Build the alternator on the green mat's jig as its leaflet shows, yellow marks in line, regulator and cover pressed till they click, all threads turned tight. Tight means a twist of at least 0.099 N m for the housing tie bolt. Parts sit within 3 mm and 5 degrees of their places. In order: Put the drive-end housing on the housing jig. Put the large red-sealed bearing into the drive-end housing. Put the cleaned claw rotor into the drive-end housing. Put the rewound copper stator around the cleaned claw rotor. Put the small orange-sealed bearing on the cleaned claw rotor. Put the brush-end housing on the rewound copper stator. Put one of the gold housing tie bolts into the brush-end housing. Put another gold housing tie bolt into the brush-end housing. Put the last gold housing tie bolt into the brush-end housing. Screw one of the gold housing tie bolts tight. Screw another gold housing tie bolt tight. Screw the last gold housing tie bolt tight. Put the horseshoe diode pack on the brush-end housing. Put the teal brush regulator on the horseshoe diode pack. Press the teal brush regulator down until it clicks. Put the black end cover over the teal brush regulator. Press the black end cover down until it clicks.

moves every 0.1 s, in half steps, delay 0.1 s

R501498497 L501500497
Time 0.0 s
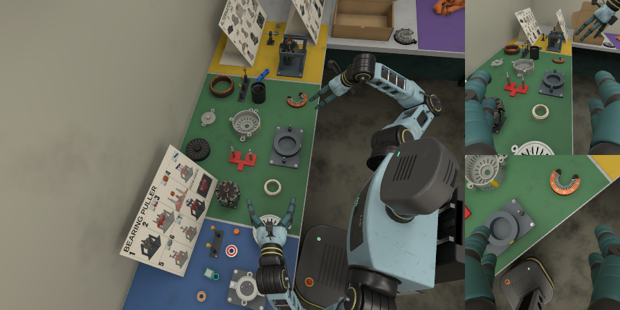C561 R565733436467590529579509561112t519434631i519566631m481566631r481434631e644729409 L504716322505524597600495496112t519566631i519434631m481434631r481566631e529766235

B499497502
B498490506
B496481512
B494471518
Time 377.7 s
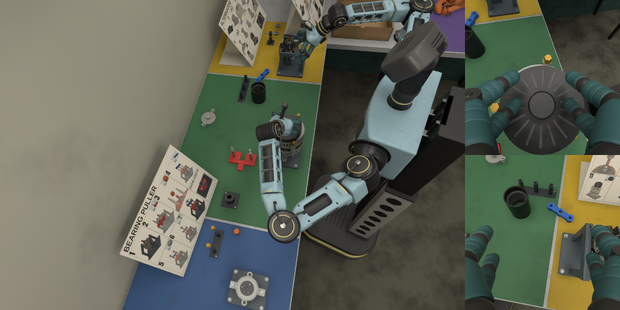C561 R544740508434575505507500600108t519438631i519562631m481562631r481438631e657705505 L526743415538568563588496452048t518532631i519468631m481467631r481533632e512717304

Lt500494500i500511500m500512500r500487500
Lt500495500i500505500m500505500r500493499
Lt500499500i500501500m500502500r500496499
Lt500491497i500511496m500514495r500486495
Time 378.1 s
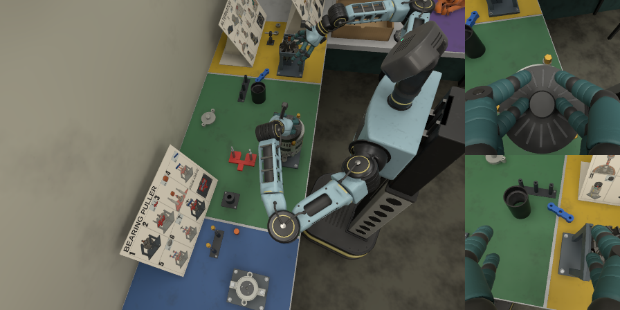C561 R544740507434575505507500600108t519438631i519562631m481562631r481438631e657705505 L526742415538568563588496452024t518520631i519481631m481476632r481523632e512717304

Lt500484493i500524489m500527489r500473488
Lt500479490i500531483m500536482r500464482
Lt500487494i500520489m500533484r500467484
Lt500510504i500486506m500505500r500496500
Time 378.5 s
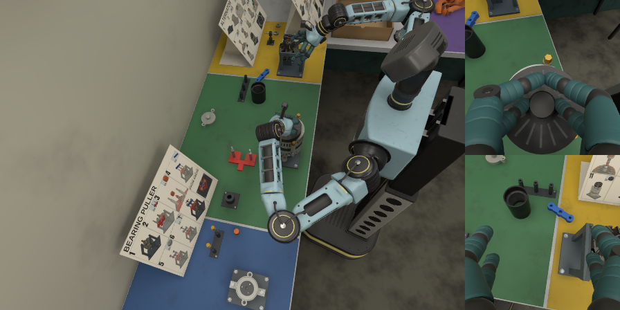C561 R544740508434575505507500600108t519438631i519562631m481562631r481438631e657705505 L526743415537568563588496452000t518508627i519497625m481478631r481521631e512717304

Lt500511504i500485506m500506500r500495500
Lt500510504m500507500r500494500
Lm500509499r500492499
Lt500501501i500497501m500510499r500491499
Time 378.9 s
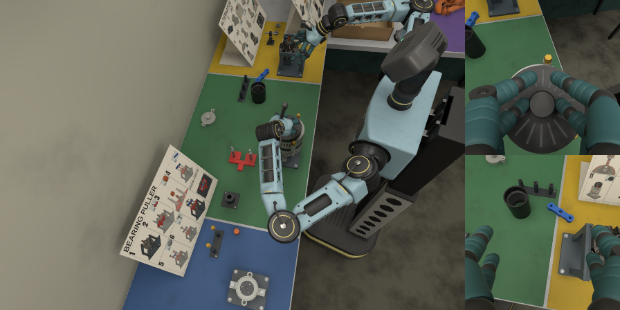C561 R544740507434575505507500600108t519438631i519562631m481562631r481438631e657705505 L526742415537568563588497452016t518517630i519485630m481477632r481523632e512717304

L504498500i500499501m500511498r500490498
L504492500t500499500r500489498
L505488502498500501500m500512497r500488497
L505486506497500504500m500513496r500487496
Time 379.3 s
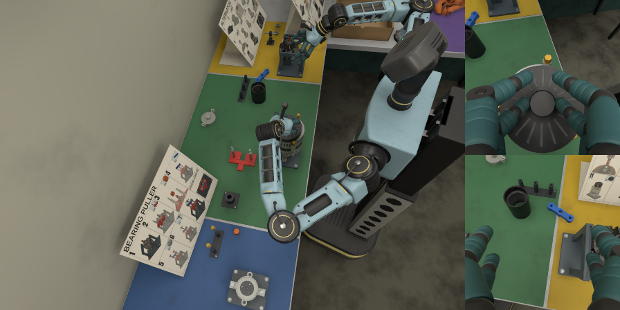C561 R544740507434575505507500600108t519438631i519562631m481562631r481438631e657705505 L526742415538568563588496452020t518518631i519482631m481478633r481523633e512716305

L507488510496500506500m500514496r500486496
L511490515494500507500m500515495r500485495
L513494518493500508500r500484495
L513496518494500510500m500516494r500484494
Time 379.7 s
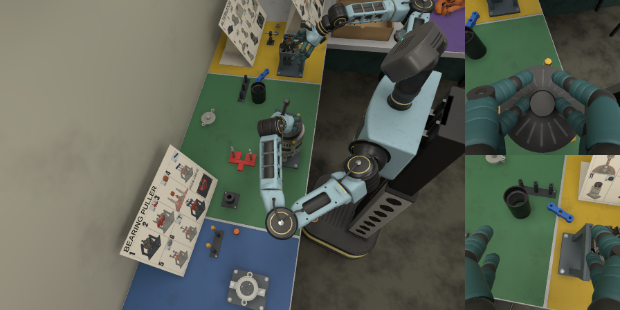C561 R544740507434575505507500600108t519438631i519562631m481562631r481438631e657705505 L527740416536570561588498452020t518518631i519482631m481478633r481522633e511716307

L511498515494500507500m500517494r500483494
Lm500518494r500482494
L505498502499500503500m500518493r500481493
Lm500519493
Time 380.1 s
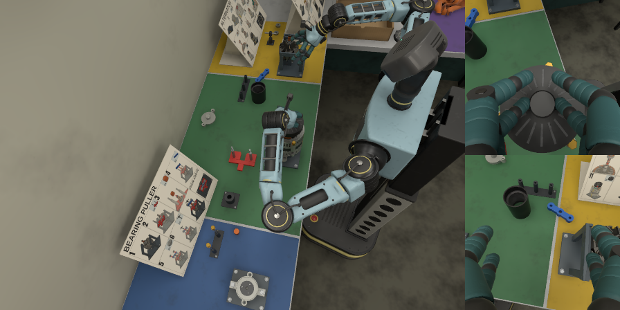C561 R544740508434575505507500600108t519438631i519562631m481562631r481438631e657705505 L529740419533574559588499452020t518518631i519482631m481478632r481522632e508715312

Lm500520492r500480492
Lm500521492r500479492
L501500497r500478492
L498502496499500498500m500522491r500478491
L498506496m500523491r500477491
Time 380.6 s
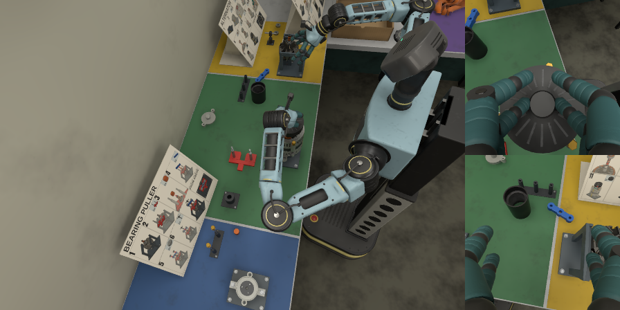C561 R544740508434575505507500600108t519438631i519562631m481562631r481438631e657705505 L529740420532574559588500452020t518518631i519482631m481478632r481522632e508715312

L498508496r500476490
L500510496500502500500m500524490
L500512496m500525490r500475489
L501512497r500474489
